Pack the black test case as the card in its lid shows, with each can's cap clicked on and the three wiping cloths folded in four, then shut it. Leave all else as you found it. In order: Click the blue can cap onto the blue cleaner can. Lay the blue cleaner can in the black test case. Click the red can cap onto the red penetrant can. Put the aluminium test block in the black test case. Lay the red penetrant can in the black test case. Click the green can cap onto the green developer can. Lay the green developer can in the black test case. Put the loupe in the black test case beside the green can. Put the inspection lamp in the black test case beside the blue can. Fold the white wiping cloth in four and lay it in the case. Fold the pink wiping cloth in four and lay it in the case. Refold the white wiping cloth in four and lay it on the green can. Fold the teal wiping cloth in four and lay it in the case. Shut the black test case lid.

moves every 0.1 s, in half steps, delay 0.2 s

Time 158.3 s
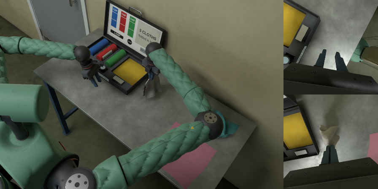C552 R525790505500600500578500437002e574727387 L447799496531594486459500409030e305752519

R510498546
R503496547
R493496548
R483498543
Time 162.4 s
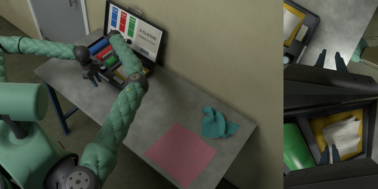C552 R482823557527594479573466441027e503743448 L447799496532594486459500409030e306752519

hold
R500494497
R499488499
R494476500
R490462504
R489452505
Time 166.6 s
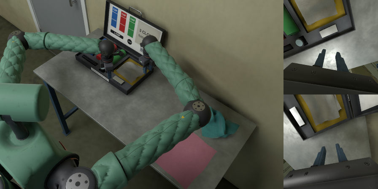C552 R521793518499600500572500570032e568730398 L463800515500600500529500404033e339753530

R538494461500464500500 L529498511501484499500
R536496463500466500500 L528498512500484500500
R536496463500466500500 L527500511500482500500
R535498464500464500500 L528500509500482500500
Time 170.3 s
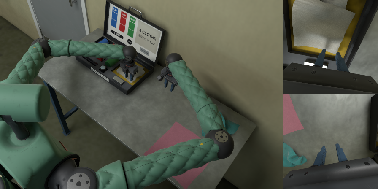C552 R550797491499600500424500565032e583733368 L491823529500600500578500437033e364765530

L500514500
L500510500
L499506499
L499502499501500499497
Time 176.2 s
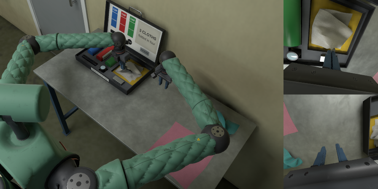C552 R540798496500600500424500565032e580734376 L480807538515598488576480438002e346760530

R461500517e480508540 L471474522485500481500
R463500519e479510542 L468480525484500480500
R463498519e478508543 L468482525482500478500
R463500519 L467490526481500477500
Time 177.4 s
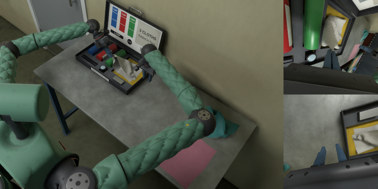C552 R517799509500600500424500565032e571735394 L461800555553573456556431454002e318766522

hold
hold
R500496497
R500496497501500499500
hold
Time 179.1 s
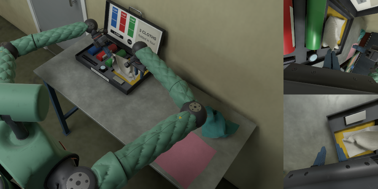C552 R505803518500600500427500568032e563737405 L460800556554571455555430455002e317767521

R465506519500504500500e465504541
R465506519500504500500e465512539
R468506519500504500500e466518537
R470506520501504499500 Le517506503
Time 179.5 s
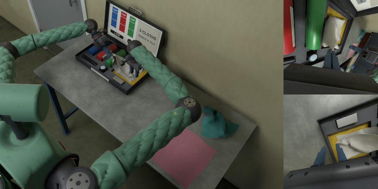C552 R497805523500600500429500570032e558737411 L460801555554571455555430455002e317767521

R470516518501504499500
R470512518501504501500
R474526513501504501500
R481528512
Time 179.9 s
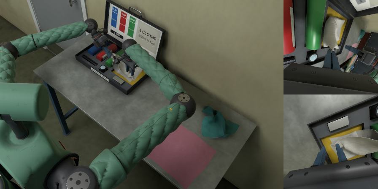C552 R491808527500600500431500573032e552738416 L460800556554571455555430455002e317767521

R486532508
R491536503
R497536500
R499538499
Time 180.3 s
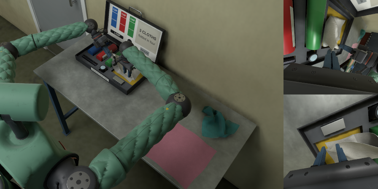C552 R488815530500600501432500573032e549743419 L460801556554571455555430455002e317767521

R500536500
R504532504
R505526506
R504520504
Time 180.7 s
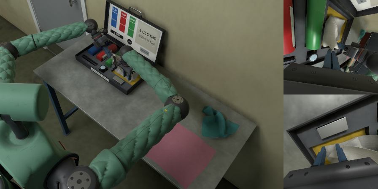C552 R488824531500600501432500573032e548748420 L460800556554571455555430455002e317767521

R500512500
R500504497
hold
hold
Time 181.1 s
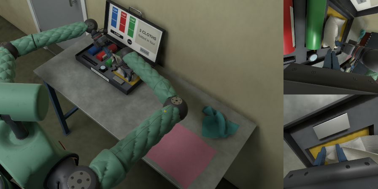C552 R488826531500600501432499573032e548750420 L460800555555571455555430455002e317767521

hold
R500504497499502499497
hold
hold
R502504496497500500497
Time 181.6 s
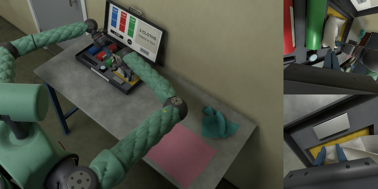C552 R488826532500600501432499574030e547750420 L460800556554571455555430455002e318767521

hold
R503504494499500499497
hold
R503504494499500499497
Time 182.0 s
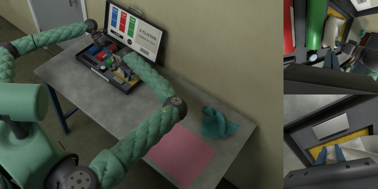C552 R488826532500600501432499573024e547750420 L460801556554571455555430455002e318767521

hold
R502504496497500500497
hold
R503504494499500499497
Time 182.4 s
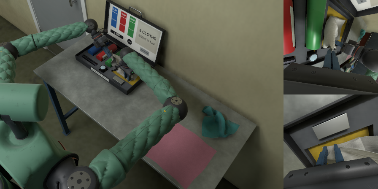C552 R488826532500600501432499573019e547750420 L460800556554571455555430455002e318767521

hold
R503504494499502499497
hold
R502504496497500500497
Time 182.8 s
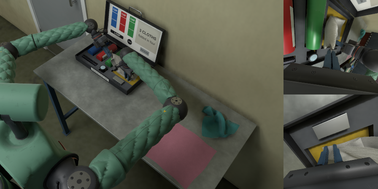C552 R488826532500600502432499573014e548750420 L460800556554571455555430455002e318767521

hold
R503504494499500499497
hold
R502504493499502499497
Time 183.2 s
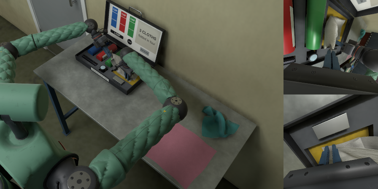C552 R488826532500600501432499573007e547750420 L460800556554571455555430455002e318767521

hold
hold
hold
hold
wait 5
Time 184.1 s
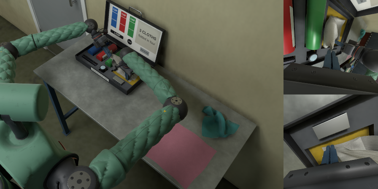C552 R489826532501600501432500574002e548750420 L460800556554571455555430455002e318767521

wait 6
R502502496
R502498496
R503490494499500501500e490498510
R506478492
R507468490497500500500
R506466489
R506466489
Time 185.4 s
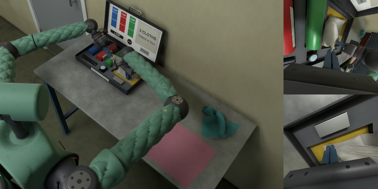C552 R490823531500600500432500574002e549747419 L460800556554571455555430455002e317767521

R506470492499498501500
R506478495
hold
hold
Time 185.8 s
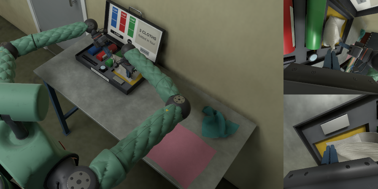C552 R491818530500600499432501573002e550745418 L460800556555571455555430455002e317767521

R500496497
hold
hold
hold
R502490496 L500490497503504500506
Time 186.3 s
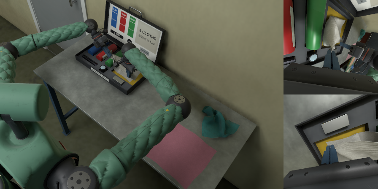C552 R491817530500600499432501573002e550745418 L460800556554571455555430455002e317767521

R503480494 L500484497506508500500
R504468493 L500476494511514500500
R506460492 L502472493517518500500
R506450489e500480500 L502464493523522501500
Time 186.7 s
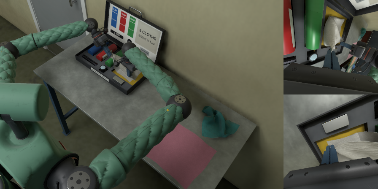C552 R491814529500600499432501573002e551743418 L460798555552573455552431449002e318766522

R507444487501502499500 L500460494523526501500
R509440489 L500458494525526501500
R510444490 L502458493525526501500
R510444490 L500458494525526501500
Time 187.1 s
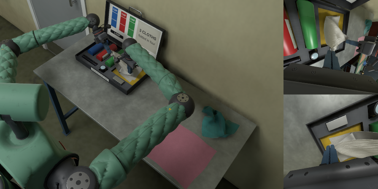C552 R493804527500600500432501574002e553737416 L460791555544580460542442430002e321762524

R509442489e500478500 L502458496524528499500e524496508
R509442489501500501500e500476500 L502458496524528499500e528480512
R509442489 L503458494523526501500
R510442488 L503454492524528502500
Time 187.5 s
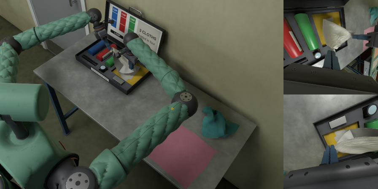C552 R495792526500600500432500574002e555731414 L460783554538586466526455415002e324758525

R509444486 L505458490523528503500
R509444486 L505456490520528503500
R509442486 L505454490517530506500
R509444486e497476500 L505450487515532508500
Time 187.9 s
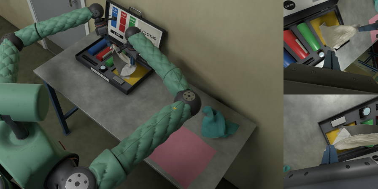C552 R497781524500600500432500574002e557726411 L461774553530592474508470405002e328753527

R509442486 L506450486515534508500
R510442485 L506450486515532508500
R509442483 L505450487515532508500
R509442486 L507452487515532508500
